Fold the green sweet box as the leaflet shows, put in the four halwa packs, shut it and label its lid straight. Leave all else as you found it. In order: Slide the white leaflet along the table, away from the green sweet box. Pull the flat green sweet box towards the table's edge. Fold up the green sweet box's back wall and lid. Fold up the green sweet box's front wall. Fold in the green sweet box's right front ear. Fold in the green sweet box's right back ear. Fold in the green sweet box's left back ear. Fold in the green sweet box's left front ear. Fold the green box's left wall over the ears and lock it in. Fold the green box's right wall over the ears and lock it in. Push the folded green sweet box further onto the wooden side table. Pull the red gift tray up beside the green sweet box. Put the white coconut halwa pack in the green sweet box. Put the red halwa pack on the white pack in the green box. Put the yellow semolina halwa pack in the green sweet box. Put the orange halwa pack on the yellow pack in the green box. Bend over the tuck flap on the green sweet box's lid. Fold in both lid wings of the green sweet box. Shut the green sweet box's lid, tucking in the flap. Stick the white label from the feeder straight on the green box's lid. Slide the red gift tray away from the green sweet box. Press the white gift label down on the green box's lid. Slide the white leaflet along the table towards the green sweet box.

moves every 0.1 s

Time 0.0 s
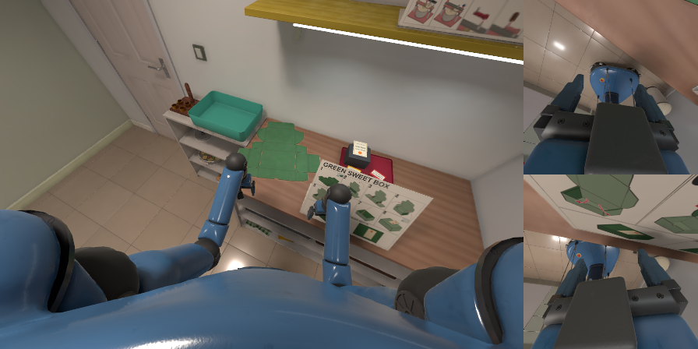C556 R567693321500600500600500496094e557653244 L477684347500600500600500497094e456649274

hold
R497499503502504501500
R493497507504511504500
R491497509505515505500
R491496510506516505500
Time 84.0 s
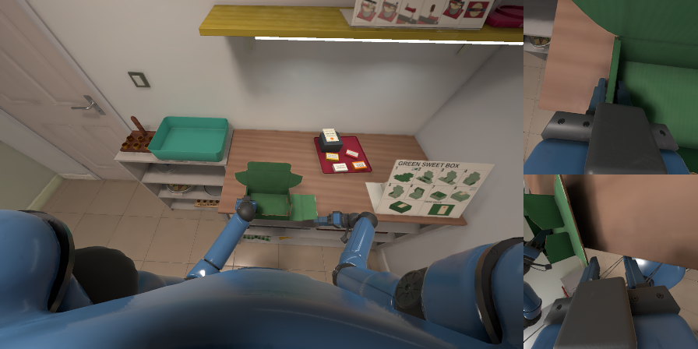C556 R571719327428567520568574498045e567652258 L479714352490579561599516495020e448653247

R491470504499500498500
R490472507500500498500
R489475514499499496500
R488478520498498495500
R487479524499499495500
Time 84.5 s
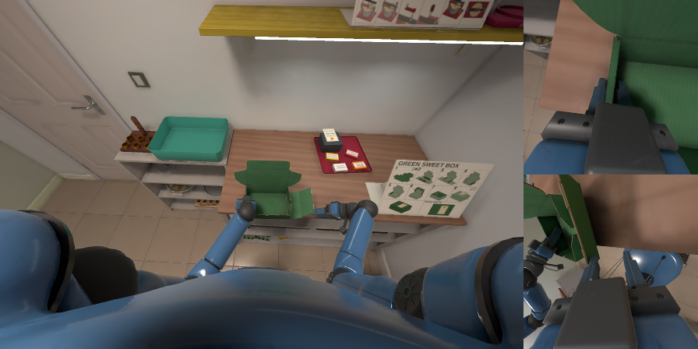C556 R566704333433572518573568498045e563653255 L479714352489579561599516497021e448653248

R486480524499499494500
R482481522500501493500
R479483520502503493500
R479485517504503493500
R479487514504503494500
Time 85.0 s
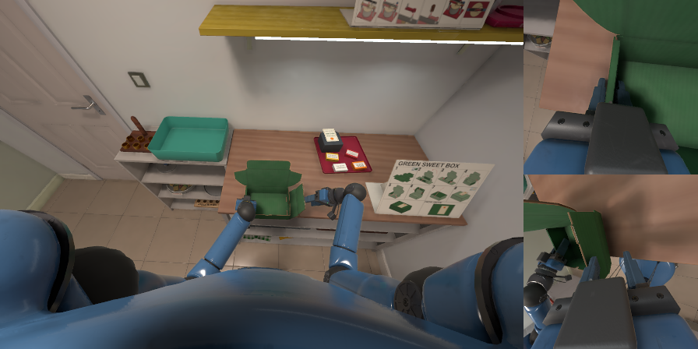C556 R555694343444580521582557498045e561652256 L479714352489579560599516497021e448653247

R475489509503502494500
R472491505502502494500
R476494503502501496500
R483498502501501498500
R488501502
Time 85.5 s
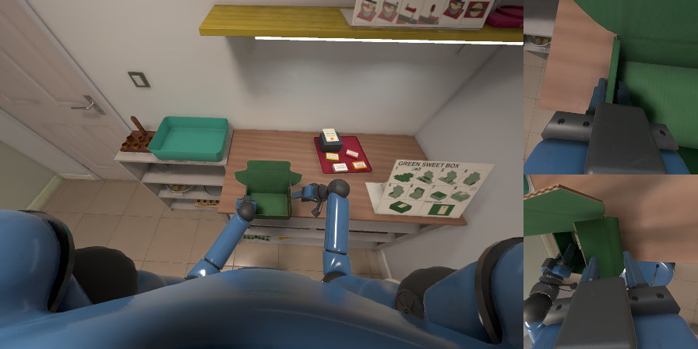C556 R543690345453584526587549497045e558653252 L479714352489579560599516496021e448653247

R491503502
R492504502
R492504502
R492505502
R493507502
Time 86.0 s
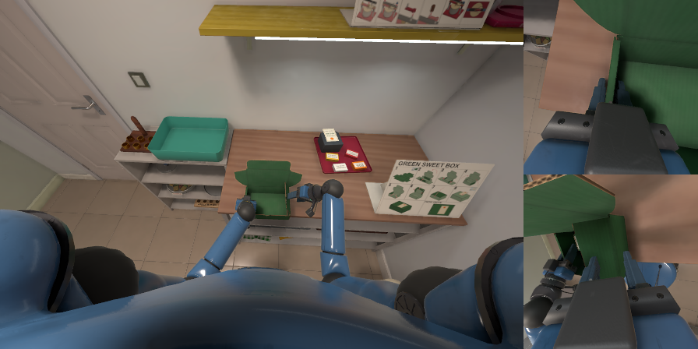C556 R538691345452584526587550497045e557653252 L479714352489579560599516496020e448653247

R494509502
R494511501
R495512501
R496513501
R496514501500499499500
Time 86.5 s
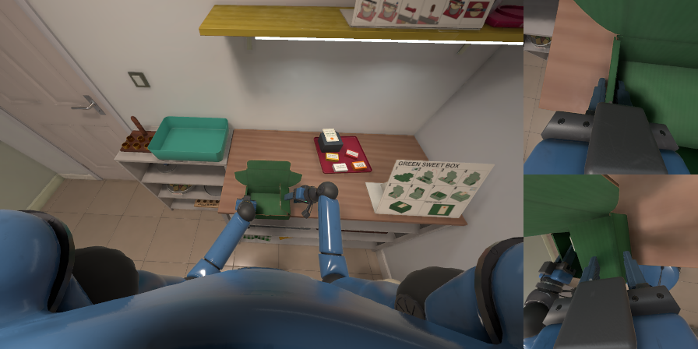C556 R535696346452584526586550497046e557653251 L479714352489579560599516496020e448653247

R496515501500499498500
R496514501500500494500
R496514501499500489500
R496513501499500485500
R497511501499500485500
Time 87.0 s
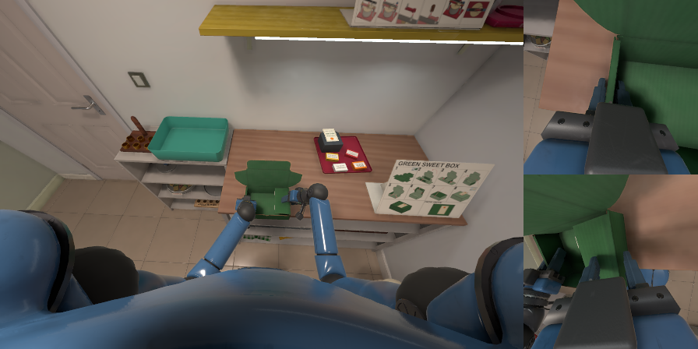C556 R532702346465590526593537497045e556653251 L479714352489579560599516496020e448653247

R498506501499500490500
hold
hold
hold
R501507503503501493500
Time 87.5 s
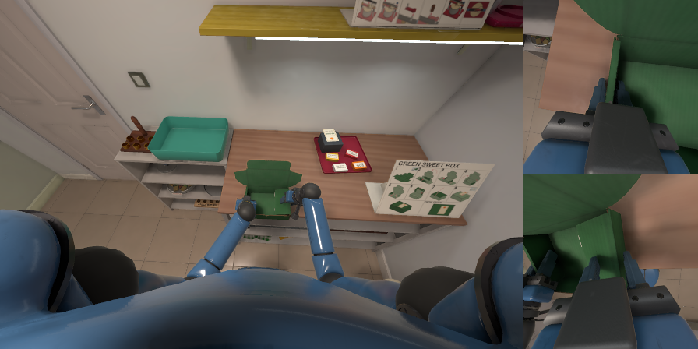C556 R532703346473593525596529497045e556653252 L479714352489579560599516496020e448653247

R502512504507502486500
R502513505509502484500
R504512506511501485500
R505511507513501487500
R506510508514501490500
